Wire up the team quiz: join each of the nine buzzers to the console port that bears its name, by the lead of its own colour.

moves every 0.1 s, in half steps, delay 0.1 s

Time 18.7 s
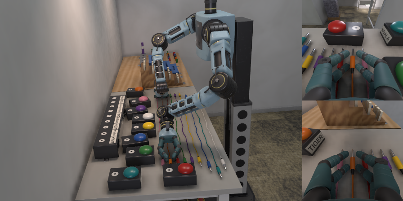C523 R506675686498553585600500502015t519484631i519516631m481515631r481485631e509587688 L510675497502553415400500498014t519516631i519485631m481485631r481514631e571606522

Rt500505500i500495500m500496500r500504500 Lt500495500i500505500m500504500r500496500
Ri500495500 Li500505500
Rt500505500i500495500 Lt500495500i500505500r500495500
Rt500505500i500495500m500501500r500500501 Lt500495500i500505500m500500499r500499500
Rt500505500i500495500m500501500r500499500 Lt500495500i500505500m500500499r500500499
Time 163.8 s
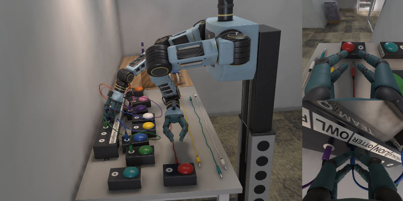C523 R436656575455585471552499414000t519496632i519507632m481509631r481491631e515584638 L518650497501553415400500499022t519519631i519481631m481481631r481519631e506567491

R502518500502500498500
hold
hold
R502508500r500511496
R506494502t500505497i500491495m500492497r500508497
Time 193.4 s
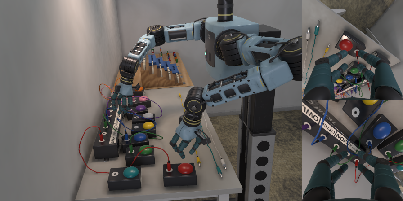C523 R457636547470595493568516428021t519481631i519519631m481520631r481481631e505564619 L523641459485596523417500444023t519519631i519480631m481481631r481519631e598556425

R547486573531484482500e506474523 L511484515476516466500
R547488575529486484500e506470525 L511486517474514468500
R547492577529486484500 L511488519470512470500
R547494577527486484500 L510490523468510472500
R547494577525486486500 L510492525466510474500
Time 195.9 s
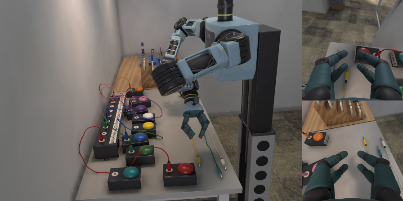C523 R519643654501568573599509490021t519481631i519519631m481520631r481481631e549566672 L538643488503567426401493490022t519519631i519481631m481480631r481519631e512575464

R561542603523488490500e577514515 L514540533481508491500e481520599
R559550598521490489500e554510508 L514548533483508491500e489520603
R556556592519490489500e532508504 L512556531484506493500e499528594
R547564577513492493500e510512501 L508564525490504495500e507538569
R536566559e494516496 L507564517
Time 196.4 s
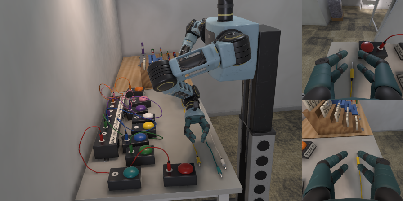C523 R532653678500556583600501499021t519481631i519519631m481520631r481481631e565569676 L540653496502554416400499497022t519519631i519481631m481480631r481519631e508580487

R522554534e484518495 L505556508
R513538513e486516495 L504540502
R506520502 L502524498
L502510498
hold
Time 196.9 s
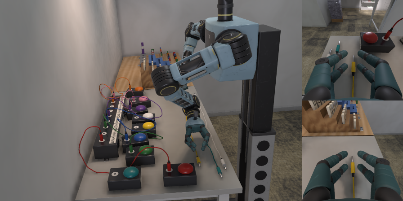C523 R537664686499553585600500502021t519481631i519519631m481520631r481481631e563572675 L541664498502553415400500497022t519519631i519481631m481480631r481519631e511588493

hold
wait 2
R500498496 L502500496
R500500494 L500500494
hold
hold
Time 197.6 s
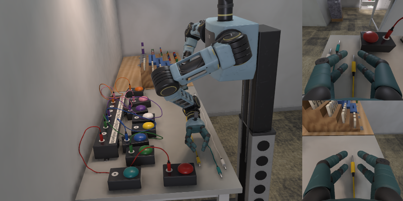C523 R537665686499554584600500502021t519481631i519519631m481520631r481481631e563573675 L541665498502553415400500497022t519519631i519481631m481480631r481519631e511588493

hold
R504524500502496500500 L498528496500502500500
R504548500502492500500 L496552496500504500500
R504552498500492500500 L496556498
R502538498 L498540498
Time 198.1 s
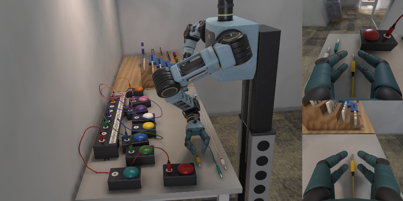C523 R537669686497553585600500504021t519481631i519519631m481520631r481481631e560575674 L540669498502553415400500498022t519519631i519481631m481480631r481519631e512590494

R504522498 L500524498
R502512498 L502512498
hold
R502500498
hold
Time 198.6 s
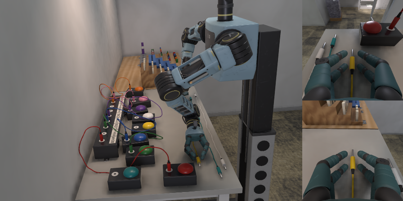C523 R537675686496553585600500506021t519481631i519519631m481520631r481481631e557579672 L540675498501553415400500499022t519519631i519481631m481481631r481519631e513593495

Rt500505500i500494500m500494500r500505500 Lt500495500i500505500m500505500r500496500
hold
Rt500505500i500494500m500494500r500505500 Lt500495500i500505500m500505500r500496500
Rt500505500i500494500m500494500r500505500 Lt500495500i500505500m500505500r500496500
Rt500505500i500494500m500494500r500505500 Lt500495500i500505500m500505500r500496500
Rt500505500i500494500m500499500r500501500 Lt500495500i500505500m500505500r500496500
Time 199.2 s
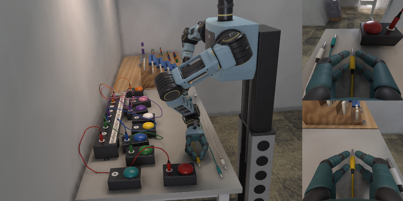C523 R537675686496553585600500505009t519487631i519512631m481514632r481486631e557579672 L540675498501553415400500499011t519513631i519486631m481485631r481515631e513593495

Rt500505500i500494500m500499499 Lt500495500i500505500m500501500r500501500
Rt500505500 Lt500495500i500505500m500500499r500501500
Rt500502498i500496497m500492497r500507497 Lt500496500i500505500m500500499
Rt500505497i500491495m500487495r500512495 Lt500498499i500504498m500507498r500494498
Rt500501498i500496497m500492497r500507497 Lt500495497i500508495m500512496r500489496
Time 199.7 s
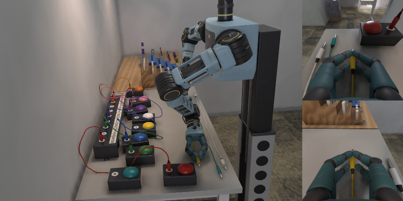C523 R537675686496553585600500505000t519493631i519507632m481513631r481486631e557579672 L540675498501553415400500499000t519506632i519492632m481486631r481515631e513593495

Rm500493498r500507498 Lt500498498i500504497m500507498r500494498
Li500503498
hold
Ri500497499
hold
R498486494 L500488500
R495462490 L494464506
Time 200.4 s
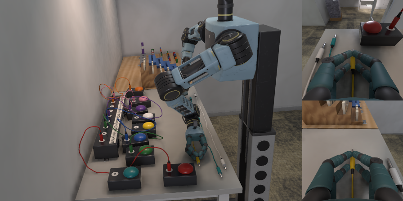C523 R537675686496553585600500506000t519492630i519506630m481512632r481487631e557579672 L540675498501553415400500499000t519506630i519493630m481488631r481514631e513593495

R485432481 L485434513
R474406470 L479408521
R465394459 L470394526e474428498
R457390455 L464392530e473404516
R447394450500500502500 L460396533500500500500e478390533
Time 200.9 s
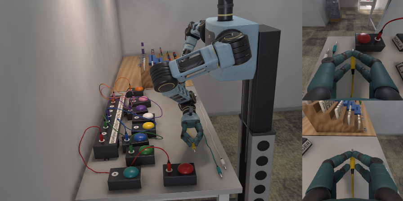C523 R532657680496554584600500505000t519492630i519506630m481512632r481487631e563572675 L535657502501554416400500499000t519506630i519493630m481488631r481514631e509584493

R442400446498502504500 L457400537504498502500e486392529
R436408445489508507500e492492499 L455406539510494507500e493390514
R432414443479514513500e484490499 L453414537521490510500e499398488
R432422443471518516500 L453424535529488512500
R432430445469518518500 L454432533533486514500
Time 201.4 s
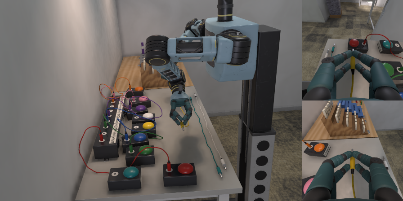C523 R517636668497561579600505499000t519492630i519506630m481512632r481487631e564568676 L525636511502561421400496495000t519506630i519493630m481488631r481514631e506559496

R434438447467518518500 L456440533535484516500
R433446449467520518500 L457446535535484516500
R431452449467520520500 L457452537535486516500
R429456449465520520500 L457456537535486516500
R430458447465520520500 L455462535535486516500
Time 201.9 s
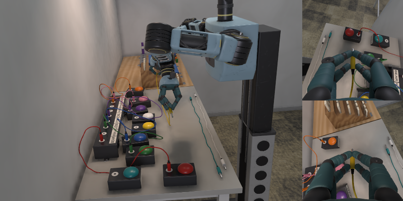C523 R501624656498580560597517481000t519492630i519506630m481512632r481487631e557566675 L514624520501581441403487481000t519506630i519493630m481488631r481514631e507546485

R430462447465520520500 L455464535535484515500
R428466445467520520500 L455468537535484515500e510482469
R428470445467520520500 L457472539535486516500
R428474445465518520500 L457476539535486516500
R428480445465518520500 L457480539535486516500e504510470
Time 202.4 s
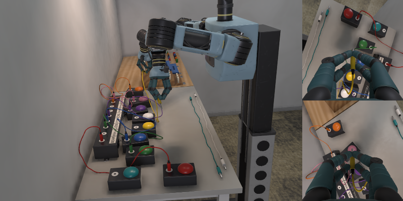C523 R484616644493593537589522460000t519492630i519506630m481512632r481487631e548564672 L503617530496594465408483466000t519506630i519493630m481488631r481514631e510542477

R428484445465518520500e463494483 L457486539535484516500
R428488445465520520500 L457490539537486517500
R428492445465520520500 L457496539537486517500
R428498447467520520500 L457502539537486517500
R428506445467520520500 L457510541537484517500
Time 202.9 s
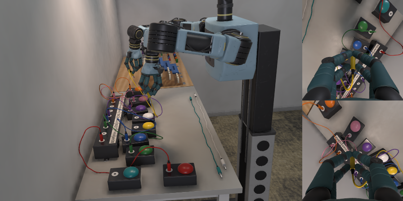C523 R466614631483598512578520441000t519492630i519506630m481512632r481487631e539564668 L493614540487599492415484450000t519506630i519493630m481488631r481514631e511544471

R430514445465520520500 L459518541537484517500
R430522447465520520500 L459528541537486517500
R432532447464520522500 L461540539537486517500
R435546449466520522500 L461556539537486517500
R437564449467520520500 L465574538535486516500
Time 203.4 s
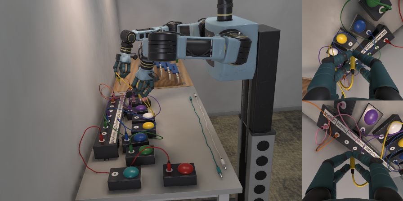C523 R449618618469595489564512424000t519492630i519506630m481512632r481487631e533567663 L482620551474595517423490437000t519506630i519493630m481488631r481514631e510550468

R445580454469518520500 L470594534533486514500
R455594463471516518500e487542481 L476610528531488514500e496576504
R470598474477514514500 L485614519525490512500
R483594483485508509500 L495608512516494507500
R495576492494504506500t500505499i500493497m500488496r500511496 L502588504508498505500
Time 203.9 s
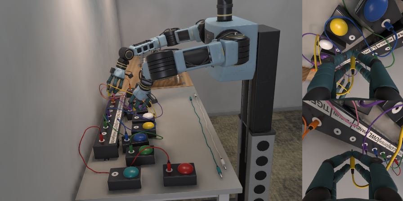C523 R437637609456586473553501415000t519492630i519506630m481512632r481487631e529576659 L475642558462586535430499428000t519506630i519493630m481488631r481514631e509566469

R500554496t500505498i500492496m500487495r500512495 L504562500504500502500
R504532500 L504536498
R504516498 L504518498
R504506498 L504508498
hold
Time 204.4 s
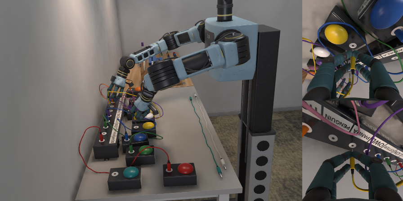C523 R436647609454585472552500415000t519493630i519505630m481512632r481487631e528581657 L475653559461585537431499428000t519506630i519493630m481488631r481514631e509575470

hold
hold
Lt500499499i500503499
hold
Lt500498499
R504498498
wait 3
R502502498 L502502498
R502506498498500500500 L500506498502500500500
R502510498 L500510498
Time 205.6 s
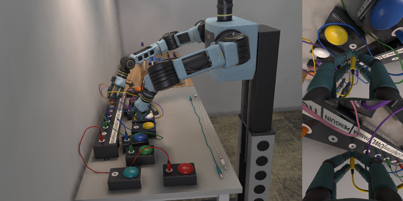C523 R436647609454585472552500415000t519493630i519505630m481512632r481487631e528581657 L475654559461585537431499428000t519506630i519493630m481488631r481514631e510575470

R502510498496500498500 L500510498504500502500
R502512498 L502510498
R502512498 L502510496
R504512498 L502512496
R504510498 L502512498
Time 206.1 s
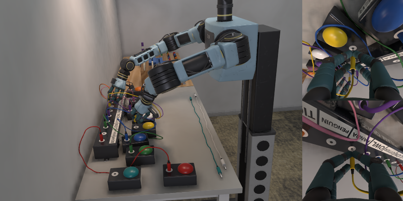C523 R436650609455585471552498415000t519493630i519505630m481512632r481487631e528582656 L474657559461584538431500428000t519506630i519493630m481488631r481514631e510577470

R502510498 L502512500
R502510498 L502512498
R502508498t500503498i500494497m500489495r500510496 L502510498t500499500i500502499m500505498
Rt500498500i500501499m500496497r500504498 Lt500504500i500497500m500501499r500499499
Rt500492501i500509501m500503499r500498499 Lt500509501i500492501m500496500r500502500
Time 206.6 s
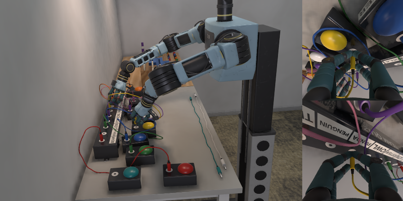C523 R436653609455585471552498415000t519493630i519505630m481512632r481487631e528584655 L474659559461584538431500428000t519507630i519493630m481488631r481514631e510579471

Rt500490501i500512501m500506499r500496499 Lt500510501i500490501m500495500r500503500
Rm500506500r500496500 Lm500495500r500503500
Rm500505500 Lm500497500
Lm500499500
Rm500501500
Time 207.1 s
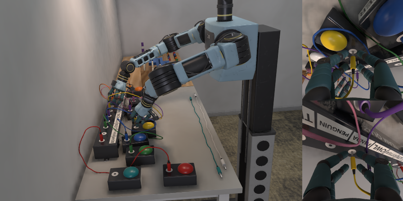C523 R436653609455585471552498415018t519483631i519517631m481518631r481483631e528584655 L474659559461584538431500428018t519517631i519483631m481482631r481517631e510579471

Rm500499500 L502496498
R500494496 L500492498
R498490496 L500488500
R498486496 L498486500
R498486496 L498486502
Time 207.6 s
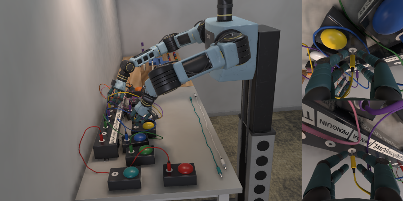C523 R436652608455584471552498415019t519482631i519517631m481517631r481482631e528583655 L474658559461584538431500428019t519517631i519482631m481482631r481518631e510578471

R498486496 L498486502
R498488496 L498486502
hold
Rm500500501
R502496498
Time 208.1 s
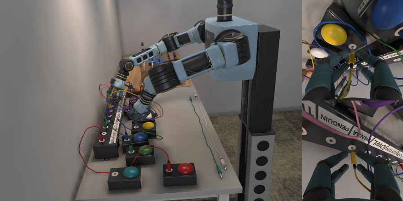C523 R435650608455585471552498415019t519482631i519517631m481517631r481482631e527583655 L473656560461584538431500428019t519517631i519482631m481482631r481518631e510577471

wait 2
Rm500501500
hold
R504498494
R507496490t500504500i500497500m500497499r500504500 L504498500t500497500i500503500m500504500r500496500
Rt500502499i500496499m500494498r500504499 L504498502t500496499i500505499m500505499r500496499
R504498494t500503500i500497500m500497500r500503500 Lt500497500i500503500m500503500r500497500
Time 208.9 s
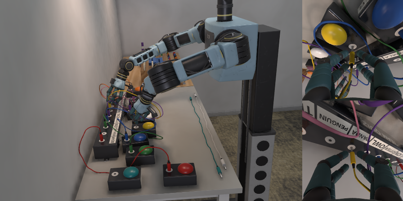C523 R435650607455585471552498415016t519484631i519516631m481516631r481484631e527583655 L473656560461584538431500428016t519516631i519484631m481484631r481516631e510577471

Rt500502500i500496499m500496499r500504499 Lt500499500
Rt500501501i500499501m500501501r500501501
Rt500502499i500497499m500496499r500504499
Rt500504501i500497501m500497501r500503501 Lt500495500i500505500m500505500r500496500
Rt500504500i500496500m500496500r500504500
Rt500504501m500497501r500504501 L502500498t500494500i500506500m500505500r500495500
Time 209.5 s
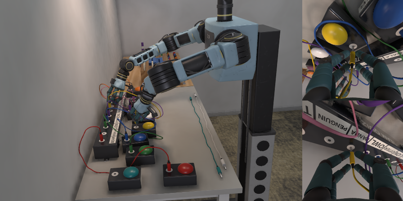C523 R435650607455585471552498415008t519488631i519512630m481511630r481489631e527583655 L473656560461584538431500428010t519513631i519487631m481487631r481514631e510577471

Rt500505500i500496500m500501500r500499500 Lt500494500i500506500m500505500r500495500
Rt500505500i500496501r500499500 Lt500494500i500506500m500505500r500495500
R502502500t500506499i500496500 L502502496t500494500i500506500m500505500r500495500
R504504502t500506500i500495500 L504504494t500494499i500507499m500505500r500495500
R504510504i500493499 L505510492m500506500r500495500
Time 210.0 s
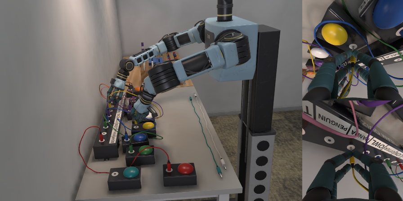C523 R435650607455585471552498415000t519494632i519508632m481511631r481489632e527583655 L473656560461584538431500428000t519505632i519493632m481494631r481507631e510577471

R504514504t500505499 L505516492r500494500
R502520504t500505498i500493497m500496499r500505499 L503522492t500493497i500509496m500506497r500495497
R502524502t500509496i500488495m500491497r500510497 L503528492t500490495i500515493m500511494r500489494
R500526500i500488494m500490496r500510496 L503534492t500489495i500516492m500513493r500488493
R500526498i500488494 L503540492
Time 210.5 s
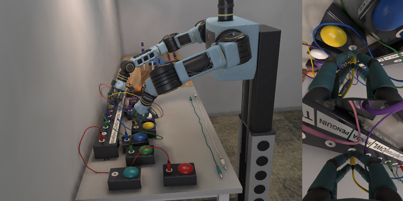C523 R436653609455584471552498415000t519496633i519507633m481511631r481490631e527584654 L473657560459583539431500428000t519504632i519493633m481495632r481506632e510578471

R502528498m500491497 L502530494i500516493m500511495r500489495
R504528498 L506526494
R504522498 L508522495
hold
L505512492
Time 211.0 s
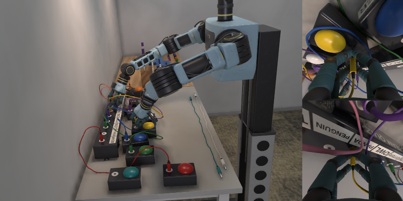C523 R435656609454584470552498415000t519496632i519507632m481511631r481491631e527586654 L473663560460583538431500428000t519504632i519493633m481497631r481506631e511582472

Lr500489495
hold
hold
hold
hold
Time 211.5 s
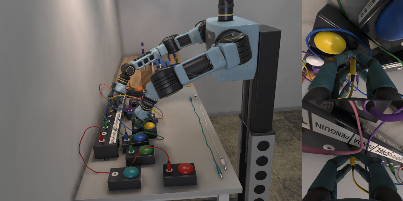C523 R435656608454583470552498415000t519496632i519507632m481510631r481490630e527586653 L473663559460583539431500428000t519504632i519493633m481497631r481505631e511582472

hold
hold
hold
hold
hold
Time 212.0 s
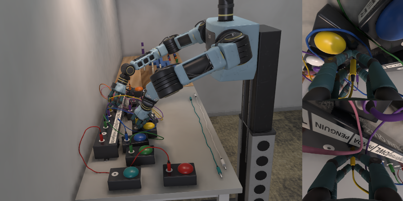C523 R435656608454583470552498415000t519496632i519507632m481510631r481490630e527586653 L473663559460583539431500428000t519504632i519493633m481497631r481505631e511582472

hold
hold
hold
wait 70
L504502494t500492496i500513494m500508496r500491496
L506498494t500502498i500503496m500498498r500500498e498492500
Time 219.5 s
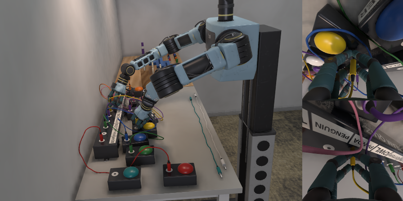C523 R435656608454583470552498415000t519496632i519507632m481510631r481490630e527586653 L473663559460583539431500428000t519504632i519493633m481497632r481505631e511582472

L504490496t500511499i500492498m500489500r500509500
L502482500t500513499i500489499m500487500r500512500
L500474502t500510500i500490500m500489500r500512500
L498472502r500506500
L496470504r500502500
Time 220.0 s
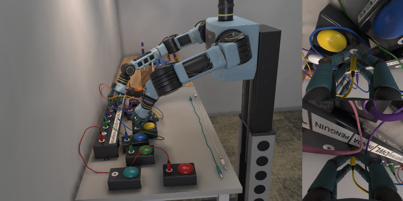C523 R435656608454584470552498415000t519496632i519507632m481510631r481490630e527586653 L474661559460584538431500428016t519516631i519485631m481485631r481516631e510579472

L498472502
L498480502
hold
hold
hold
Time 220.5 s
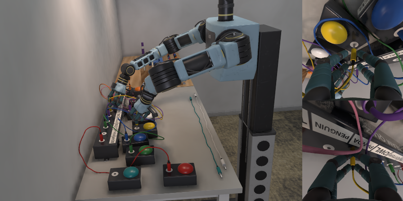C523 R435656608454584470552498415000t519496632i519507632m481510631r481490630e527586653 L474655559460584538431500428019t519518631i519482631m481483631r481518631e510576471

hold
hold
L498502500
L498502502
L498502502
hold
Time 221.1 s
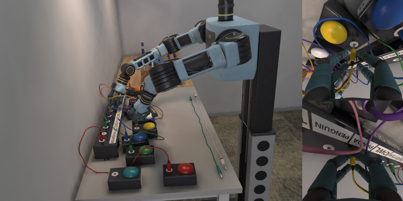C523 R435656608454584470552498415000t519496632i519507632m481510631r481490630e527586653 L473656559460584538431500428019t519518631i519482631m481483631r481518631e510576471

hold
hold
hold
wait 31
L509500491
L515500485t500498500i500501500m500501500r500498500
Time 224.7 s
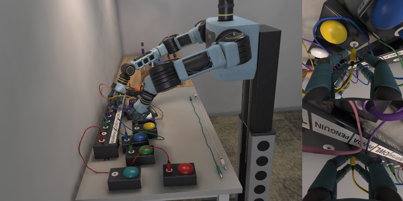C523 R435656608454584470552498415000t519496632i519507632m481510631r481490630e527586653 L473656559460584538431500428019t519518631i519482631m481483631r481518631e510577471

L513500485t500496499i500507498m500505498r500494498
Lt500497500i500504500m500503500r500496500
Lt500497499i500505499m500505499r500495499
Lt500499500i500500501m500501501r500500501
Lt500497499i500504499m500503499r500497499
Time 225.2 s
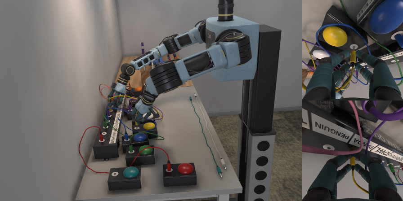C523 R435656608454584470552498415000t519496632i519507632m481510631r481490630e527586653 L475656557460584538431500428011t519514631i519487631m481487630r481513630e510577469

L500502500t500497501i500504501m500503501r500497501
Lt500496500i500505500r500496500
Lt500496501i500504501m500503501r500496501
Lt500495500i500505500m500504500r500495500
Lt500495500i500505500m500505500r500501500
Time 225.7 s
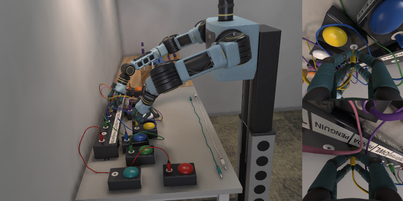C523 R435656608454584470552498415000t519496632i519507632m481510631r481490630e527586653 L475656557460584538431500428000t519509631i519492631m481490631r481510631e510577469

L500502498t500495500i500506500m500501500
L498504496t500494499i500506499r500501499
L498510496t500493499
L496516494t500495498i500509496m500507498r500493498
L496520496t500492496i500514493m500513495r500488496
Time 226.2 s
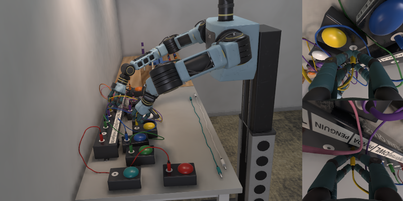C523 R435656608454584470552498415000t519496632i519507632m481510631r481490630e527586653 L475657557460584538431500428000t519505633i519493633m481491631r481511631e511577469

L496522496i500513494m500511496r500489497
L498526496
L500534496i500513494m500510496
L500536496
L500536494
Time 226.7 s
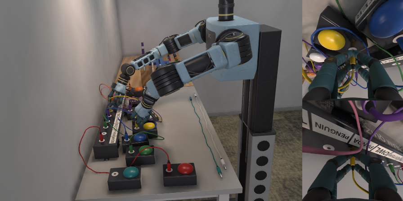C523 R435656608454583470552498415000t519496632i519507632m481510631r481490630e527586653 L474660557460583539431500428000t519505632i519494633m481493631r481509631e511579469

L500536494
hold
Lr500491496
L503518492
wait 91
R504504500t500508496r500509497 L505508492t500493497
R508492501t500505497i500492496m500493498r500507498 L509496491t500496498i500508496m500508497r500494498
